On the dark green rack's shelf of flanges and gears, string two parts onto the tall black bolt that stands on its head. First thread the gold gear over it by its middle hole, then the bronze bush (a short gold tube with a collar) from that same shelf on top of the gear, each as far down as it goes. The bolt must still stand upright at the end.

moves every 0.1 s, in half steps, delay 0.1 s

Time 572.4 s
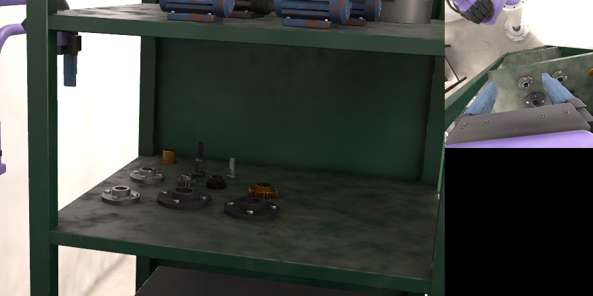C513 R410568673500600500522500597094e345525662

hold
R503506503500502497500
R507514504501508493500
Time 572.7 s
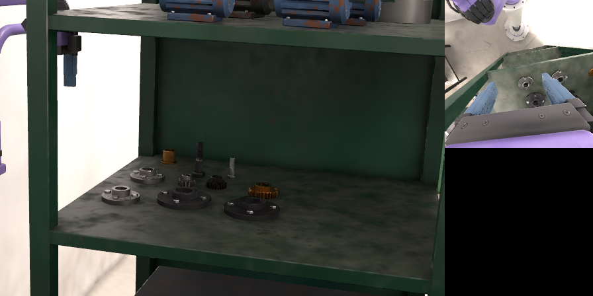C513 R411569673501600500523500597094e345525662

R517528508501516487500
R529546516505524480500
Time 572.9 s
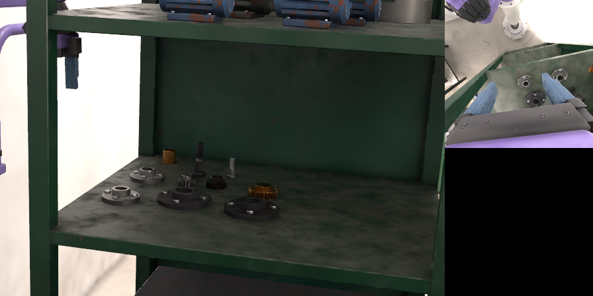C513 R413573674507600500531497595094e344525662

R543562521510534474500
R558572523517542469500
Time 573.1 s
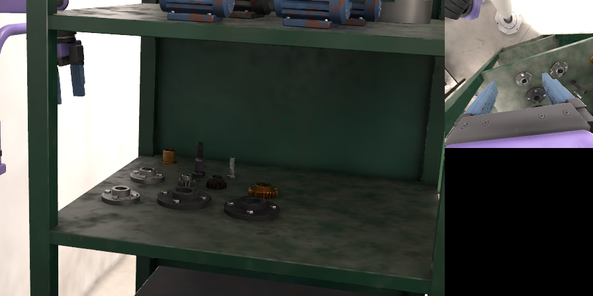C513 R419580676518598503543489590094e342526661

R569574522524548471500
R577572522533548473500
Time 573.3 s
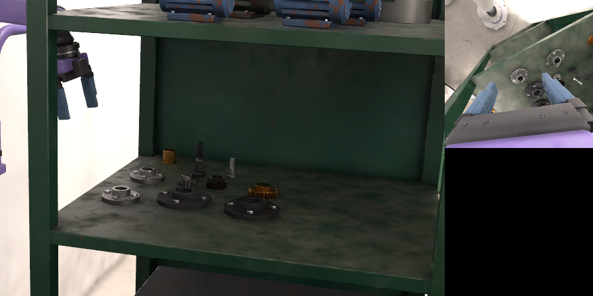C513 R424587678527596507554479582094e343526662

R584566520537548477500
R589560519540548483500
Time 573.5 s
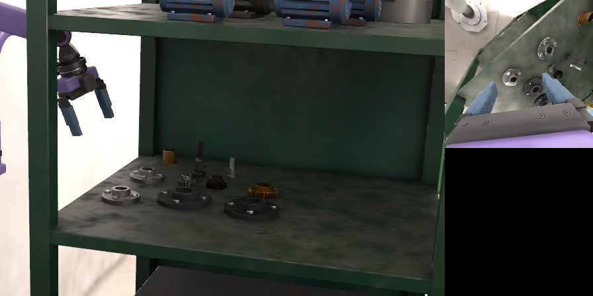C513 R436596681539591517567460563094e348525663

R594554518543546488500
R600548515545544495497
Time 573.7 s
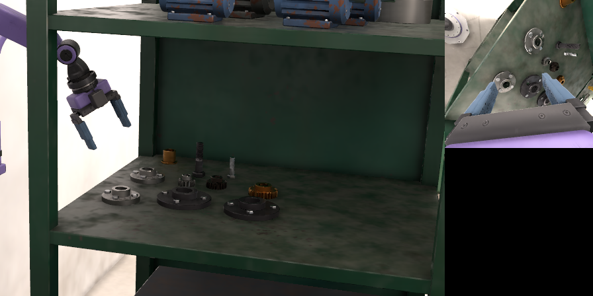C513 R446602684545586524575449543094e357524665

R602542509544542499500
R605538509544540502500
